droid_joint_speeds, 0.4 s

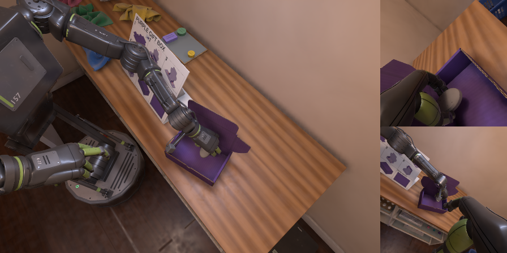R joints 107 64 -82 119 105 -68 5, 408 -173 1160, 1 2 -100, 60 80 2, 96, tips 15 -12 123, 24 105 124, 6 106 125, -10 40 66, -22 39 59. L joints 61 12 -69 55 30 -58 31, 665 97 838, 5 21 -98, -97 24 0, 38, tips 16 -18 125, 24 -71 125, 6 -70 125, -10 -43 56, -22 -42 51. Torso joints 458. Base. Camera 700 -228 1666, -14 43 -89, 95 32 0

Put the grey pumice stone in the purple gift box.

[0.00, 0.00, 0.00, 0.00, 0.00, 0.00, 0.00, 0.00, 0.000, 0.000, 0.000, 0.000, 0.000, 0.000, 0.000, 0.000, 0.000, 0.000, 0.000, 0.000, 0.000, 0.000, 0.000, -0.11, -0.17, -0.02, -0.42, -0.09, 0.33, -0.03, 0.76, 0.000, 0.000, 0.000, 0.000, 0.000, 0.000, 0.000, 0.000, 0.000, 0.000, 0.000, 0.000, 0.000, 0.000, 0.000, 0.000, 0.000, 0.000, 0.000]
